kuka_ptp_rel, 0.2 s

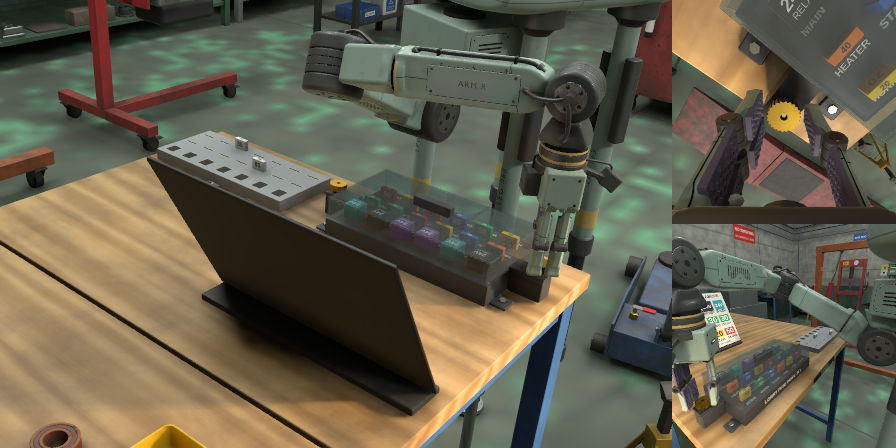R joints -22 115 -81 99 116 -94 155, 337 467 929, 1 0 -100, -51 -86 0, 36. Torso joints 561. Base. Camera 1104 1175 1487, -45 -76 -47, -87 49 5

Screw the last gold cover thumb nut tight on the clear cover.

PTP_REL {A1 -0.41, A2 1.20, A3 1.62, A4 -2.03, A5 1.31, A6 -2.10, A7 -0.60}
